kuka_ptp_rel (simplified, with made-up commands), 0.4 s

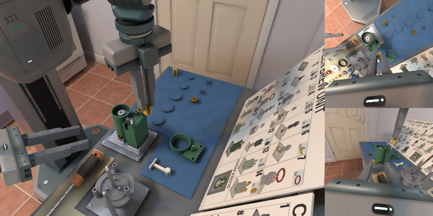R joints 72 87 -94 141 -59 11 -52, 435 -191 99, 39 86 -34, 91 -41 0, 46. L joints 110 7 -95 89 -71 88 58, 566 -70 175, 1 0 -100, 39 92 0, 13. Torso joints 620. Camera 808 -386 538, -38 61 -70, 87 49 -4

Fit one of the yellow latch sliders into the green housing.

R: PTP_REL {A1 -0.06, A2 -0.09, A3 0.05, A4 -0.15, A5 0.30, A6 0.04, A7 -0.26}
L: PTP_REL {A1 1.26, A2 2.31, A3 -2.74, A4 7.67, A5 0.68, A6 -4.44, A7 19.22}
L: GRIP(0.0)
